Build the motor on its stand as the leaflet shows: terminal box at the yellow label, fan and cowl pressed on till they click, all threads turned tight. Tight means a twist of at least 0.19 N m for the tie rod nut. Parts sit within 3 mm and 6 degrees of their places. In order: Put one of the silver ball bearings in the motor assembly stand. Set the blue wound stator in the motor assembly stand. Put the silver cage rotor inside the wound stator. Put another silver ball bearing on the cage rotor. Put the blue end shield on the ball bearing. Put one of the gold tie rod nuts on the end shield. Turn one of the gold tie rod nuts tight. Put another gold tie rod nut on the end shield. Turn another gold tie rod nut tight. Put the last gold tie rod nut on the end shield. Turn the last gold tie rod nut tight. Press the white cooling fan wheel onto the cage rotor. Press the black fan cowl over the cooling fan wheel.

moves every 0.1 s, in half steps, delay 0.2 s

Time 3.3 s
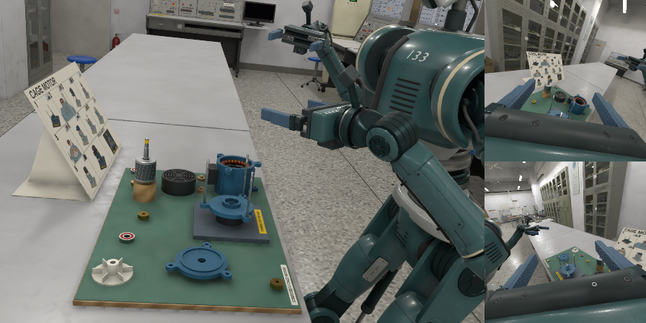C521 R538533577458507410410490542110e611586621 L528552464435507576576494565110e619592395

hold
hold
hold
hold
E501500
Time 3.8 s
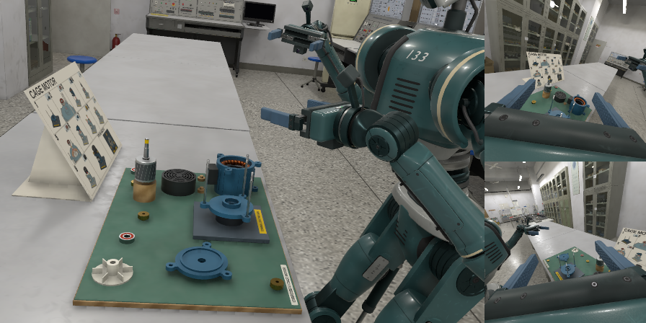C521 R538533577458507410410490542110e610586621 L528552464435507576576494565110e618592395

E515505
E540513
E562521
E566522
E548516
hold
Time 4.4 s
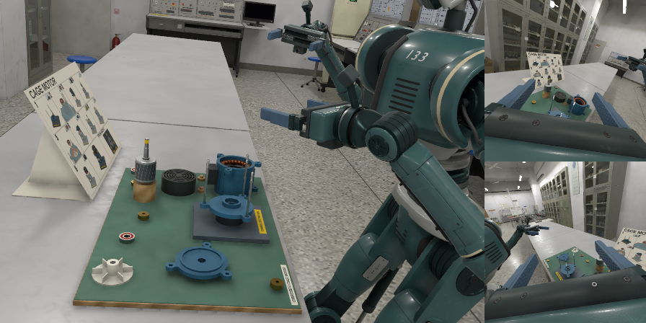C521 R538533577458507410410490542110e610586621 L528552464435507576576494565110e618592395

hold
hold
hold
hold
hold
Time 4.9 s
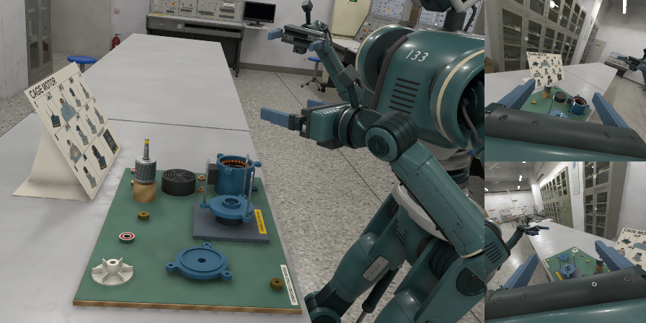C521 R538533577458507410410490542110e610586621 L528552464435507576576494565110e618592395

hold
R498502500
R496504496500500496500
R491510491501500492500e490502499
R485516487501498488500e480506498
R480522482501498486500e476508498
R476528478504498482500e472506497
R472532471504498478500e468506497
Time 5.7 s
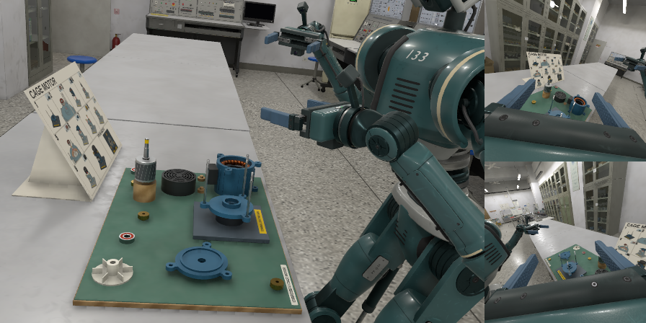C521 R535536575459511409409496541110e608586621 L528552464435507576576494565110e618592395

R469536465504500474500e462506497
R467540461507500472500e458504496
R468542457511500471500e454502496
R466544455513502469500e450500495
R466546453515504469500e448498495
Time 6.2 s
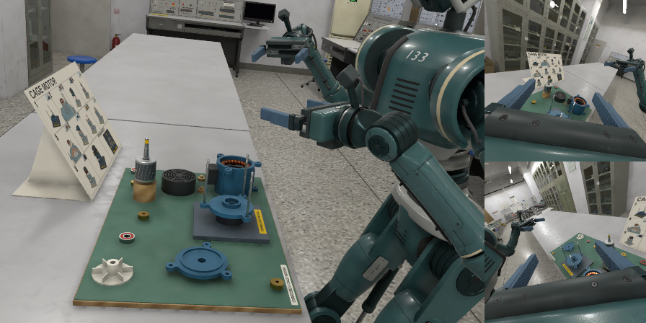C521 R527545565464524410410515540110e599588620 L528552464435507576576494565110e618592395

R466548451517506469500e446496493
R466548451519510470500e444492493
R468548453523512472500e442490493
R468546457524516474500e444486495
R469544461524518478500e446480495
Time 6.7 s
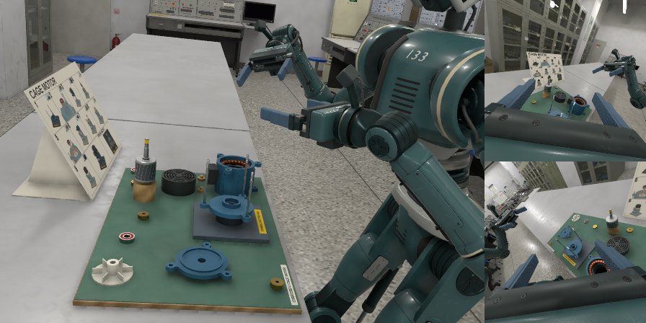C521 R517560551470550419421534551110e581586618 L528552464435507576576494565110e618592395

R471542465526520480500e448480495
R472540471526524484500e448476493
R472536477525526488500e452472494
R471532483525528492500e454470494
R473526489524528496500e458468494
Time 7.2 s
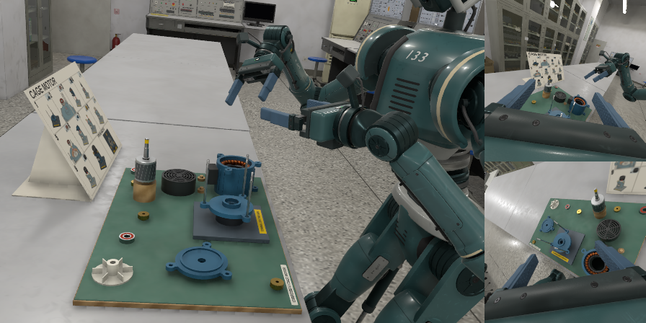C521 R510570542467571438437532571110e569581616 L528552464435507576576494565110e618592395

R474522494522528500500e462468497
R474516498520528504500e466470497
R476512502518526506500e470472497
R478508504515524507500e476472500
R479506506513522509500e480474498
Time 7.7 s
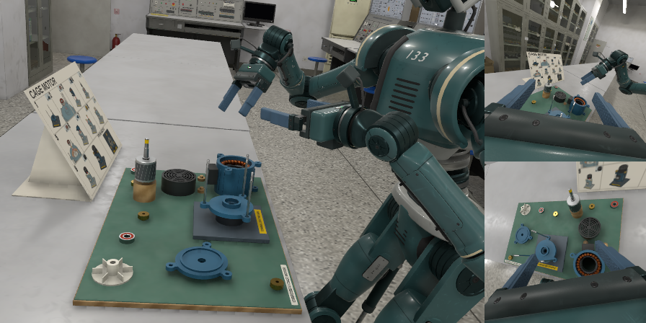C521 R502576540454582465459515590110e558573615 L528552464435507576576494565110e618592395

R481502506511520509500e480474498
R483500507507516509500e486480499
R487500507505514509500e490484501
R491500507505510507500e492486499
R493500505504508504500e494490499
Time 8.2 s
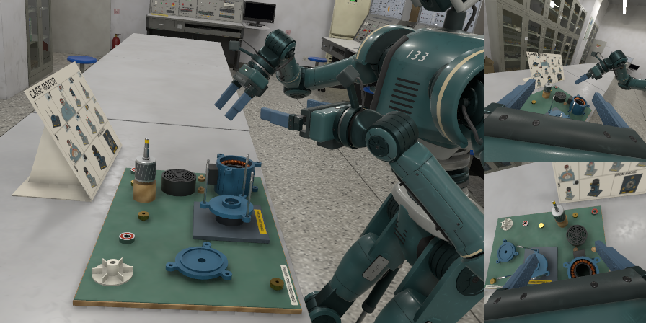C521 R497577542442580485477502597110e552565614 L528552464435507576576494565110e618592395

R496498502502504502500
hold
R500500500
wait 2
R509524507503500488500 L482514502498500500460
R523552516506498474500 L459530504496500498460
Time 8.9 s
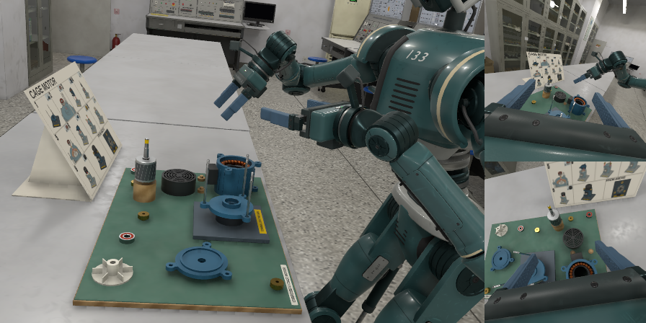C521 R496577542440579488481500598110e551564614 L528552464435507576576494565110e618592395

R536582525511498451500 L435546506493498493460
R547600530514498433500 L419560507487496491460
R548598526516496431500 L413568506483496488464
R540582524513496441500e487500487 L413570504481496486500
R527558516509498463500e490492495 L413572504479496484500
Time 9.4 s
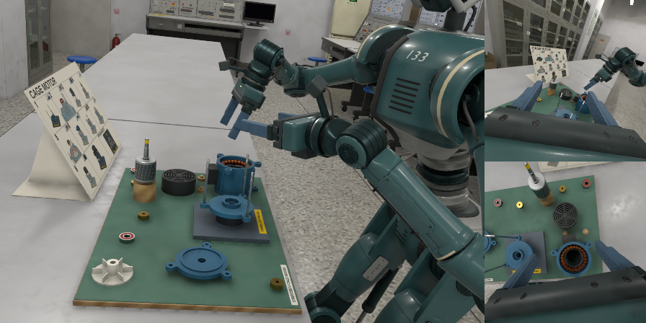C521 R505596548476597496479499598110e551567613 L513564466435516575575495566075e605593396

R513536511506500482500 L413572506479496484500
R506518503 L413572506479496484500
R502506500 L413572504479494484500
L415572504481494484500
L417574505481496484500
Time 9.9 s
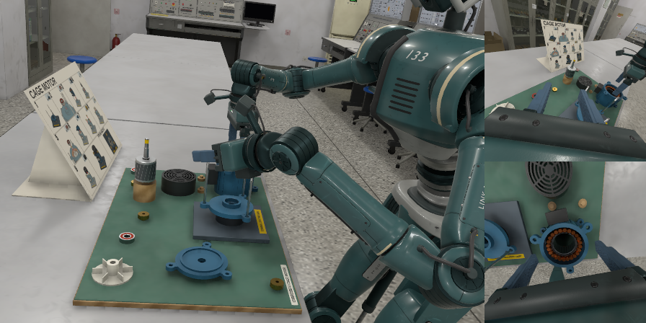C521 R510607551500600502477498597110e550567612 L492581468437536569573497568053e589592401

L419576505481496484500
L419578505481494484500
L423582503481494486500
L429582504483496486500e445486557
L444578503489498491500e455488554
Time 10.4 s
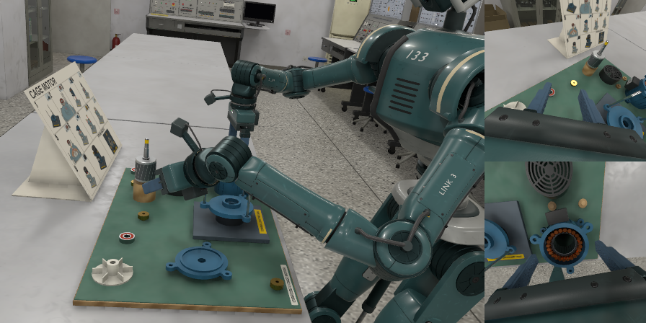C521 R510607551500600502477498597110e550567612 L467603470442558558570499571053e567588415

L457570504492498495500e470492545
L476554500496498498500
L490536499
L496518500
hold
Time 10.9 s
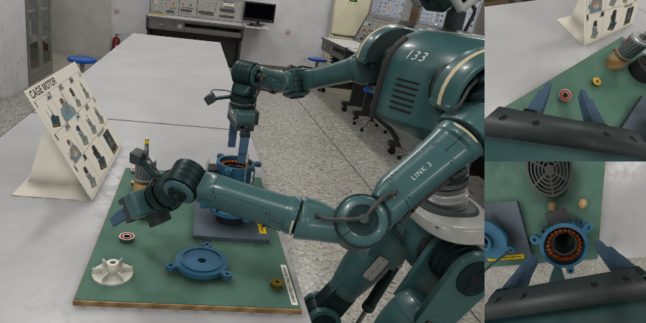C521 R510607551500600502477498597110e550567612 L456620470445566552569500572053e559586424

hold
hold
L499504512
L498510524500502500500
L498522522
L499534512
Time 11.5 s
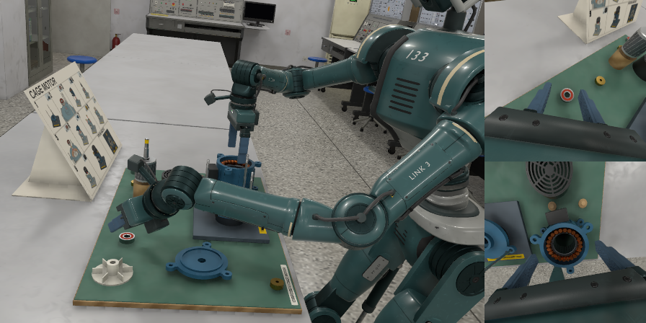C521 R510607551500600502477498597110e550567612 L455623471445566552569500572053e559586425

L500536504
L500528502
L500514500
hold
hold
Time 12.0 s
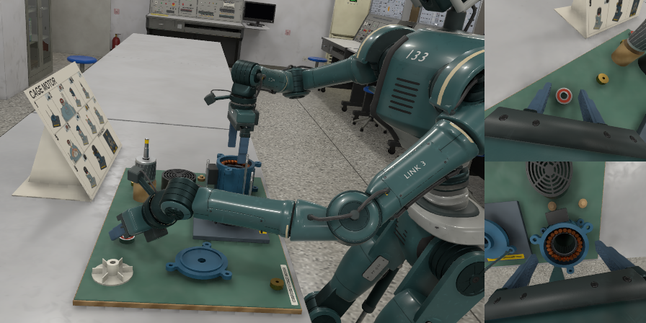C521 R510607551500600502477498597110e550567612 L455630475446565553570500572053e558587429

hold
L500500500498502498466
hold
L500500500500500500500
hold
hold
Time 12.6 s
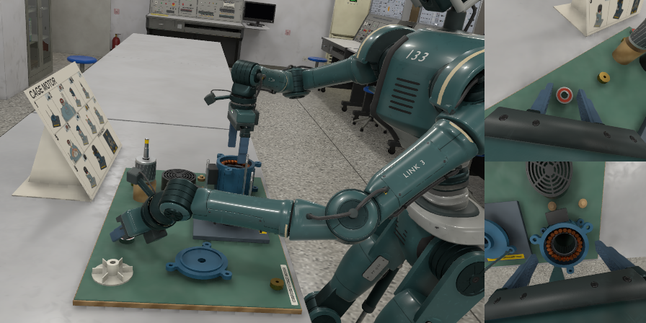C521 R510607551500600502477498597110e550567612 L455631474447566553570500571042e558587430

L500500500
hold
hold
L502478500
L504452502500498500500
L511426507500494500500
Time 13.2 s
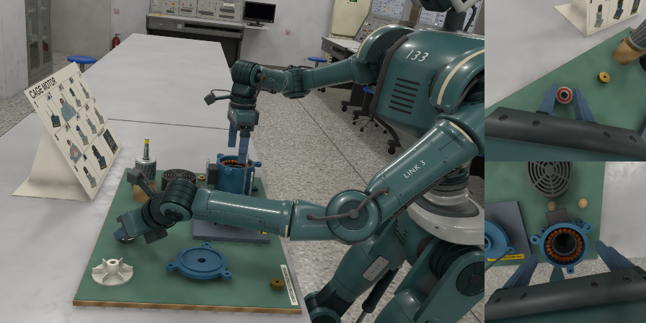C521 R510607551500600502477498597110e550567612 L455631474447566553570500571030e558587430

L521412514500490500500
L536410519500484500500e520510478
L548416526502476500500
L557424533502472500500
L565432536500470500500
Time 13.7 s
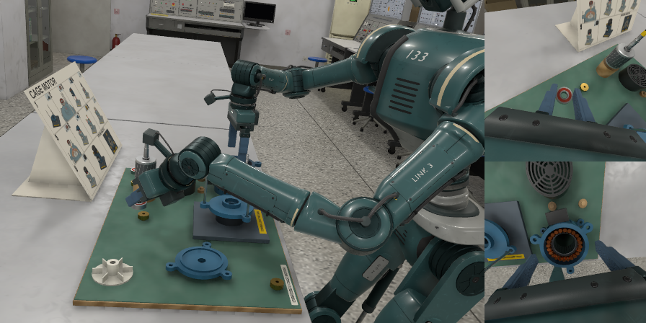C521 R510607551500600502477498597110e550567612 L461610478441566546562500578030e561587423

L571442539500468500500
L575450541500466498500
L578458543500466498500e496506522
L582462546500466500500e467466489
L586474546500466500500e437420466
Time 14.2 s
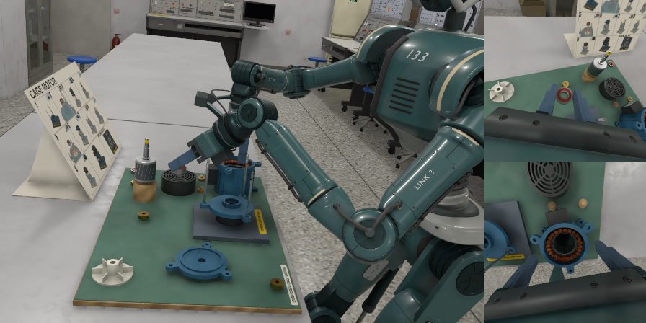C521 R510607551500600502477498597110e550567612 L482592489429566525533500594030e565593427

L587492542500464498500e424402479
L577518537500466496500e433414508
L567542534500472496500e447436527
L550568525500478498500e463454527
L533586517500484498500e474466524
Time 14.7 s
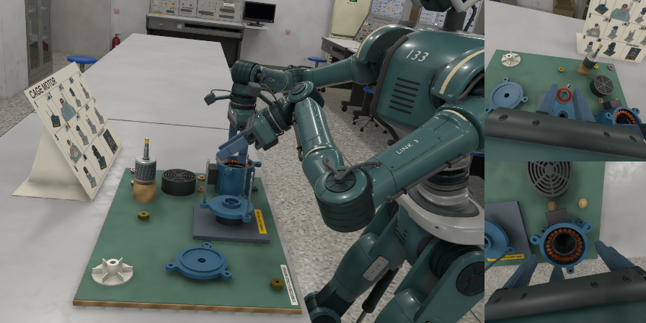C521 R510607551500600502477498597110e550567612 L502591499425566504505501600030e552576423

L517586508500492498500e482474516
L508574503e487478509
L502554500e491484507
L502534500e495492506
L502518500e498496504
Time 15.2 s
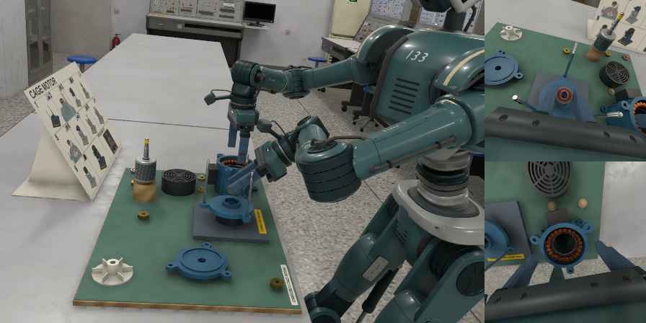C521 R510607551500600502477498597110e550567612 L508611502425566496495501600030e545567428

hold
hold
hold
L498502502498500500500
L496504502e495492508
Le493488505
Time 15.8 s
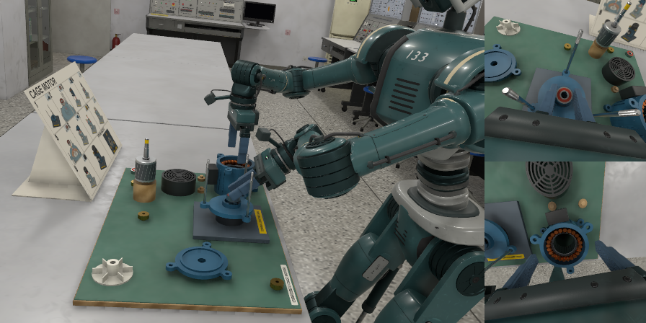C521 R510607551500600502477498597110e550567612 L508615502425567496495501600030e544566429

hold
hold
hold
L500500498500498500500e498494504
L500502498e495488506
L500504500e493486505
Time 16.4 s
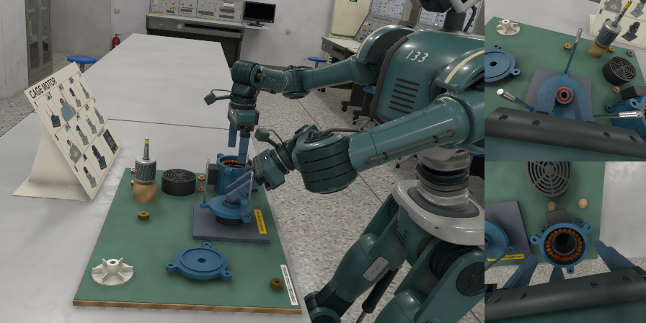C521 R510607551500600502477498597110e550567612 L508615502426567495495502600030e543564430

L500506502e493488505
L500508500e493486507
L500508500e495488506
Le498494504
hold
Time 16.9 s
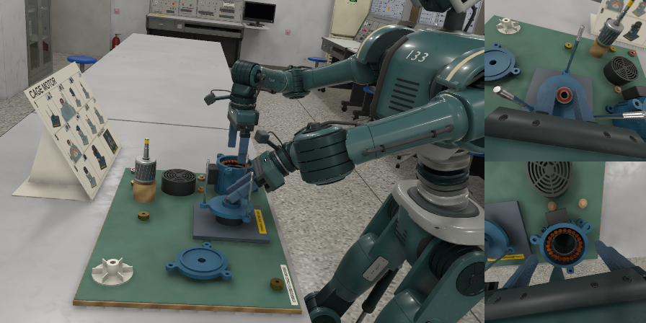C521 R510607551500600502477498597110e550567612 L508616502425566495494502600030e542561432

hold
hold
L500500500500500500510
L500500500500500500508
hold
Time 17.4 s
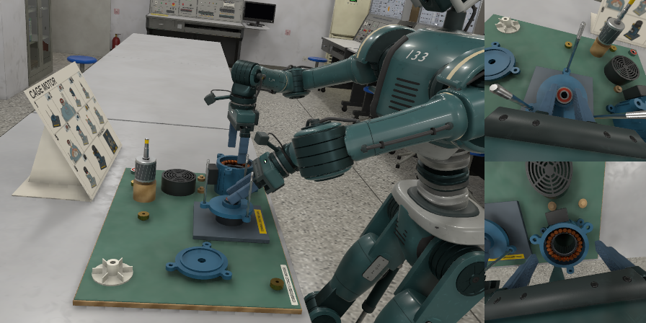C521 R510607551500600502477498597110e550567612 L508617502426567495495502600031e541560432

hold
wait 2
R500518498498498500500 L500478500e492474503
R502536496 L500454500e486452503
R502554498 L498430496e486440495
R502564498 L497416488500498500500
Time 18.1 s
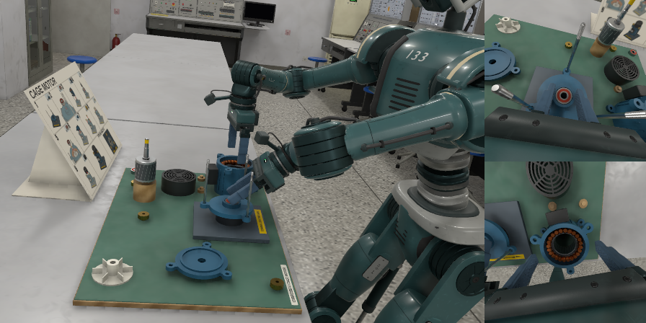C521 R510610551500600501476499597110e551568612 L508614502425566495495502600038e540555432

R500560498498500500500 L493420471500494498500
R500548500 L490438453501490494500
R500534500500500500500 L484460428501486492500
R500522500 L480478410501482490500
R500512500 L479496400501480490500e531486423
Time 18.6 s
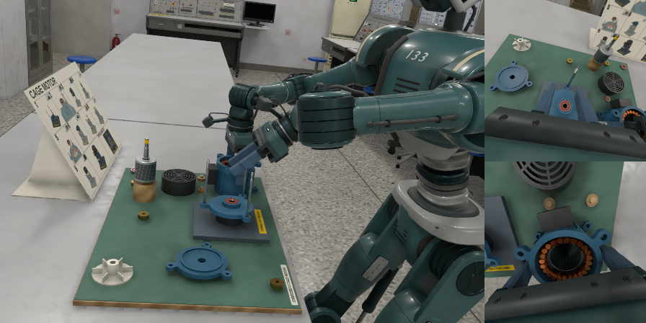C521 R510623550501600500476500597110e553572612 L507596496427568492491502600038e540545426

L481510398501480490500e535488429
L481520400501480490500
L481526402503480490500
L481532404503480490500
L481536404503480490500
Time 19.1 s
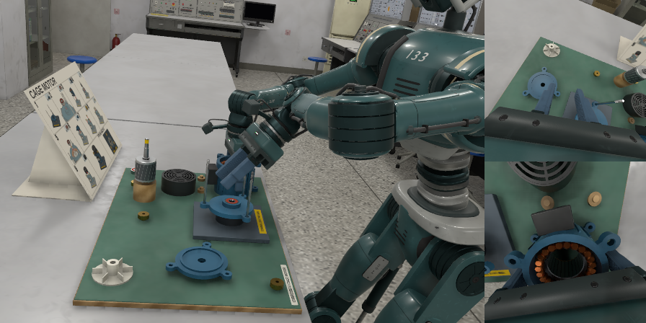C521 R510626550500600501476499597110e554573611 L501596467437575480472502596038e551542403

L482542408503480490500
L484548414503482492500e533508465
L486552432503488494500e524506476
L490550453502494496500e517514486
L496540476
